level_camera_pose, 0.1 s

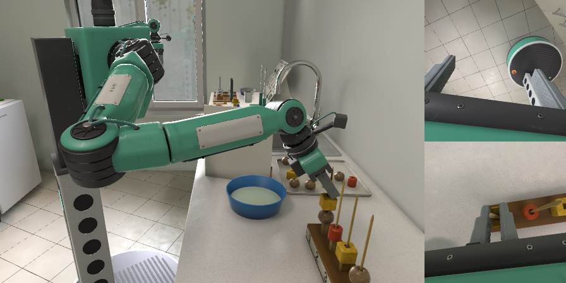R 266 342 581, 57 82 -3, -4 -1 -100, 13. L -314 192 1702, 0 100 0, 55 0 -84, 110. Base. Camera 1409, 0 36 93, 100 1 0
R566586395557582497496499400013 L422548676500600500555500416110 B500500500

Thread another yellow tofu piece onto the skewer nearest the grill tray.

R566589395557582497496499400013
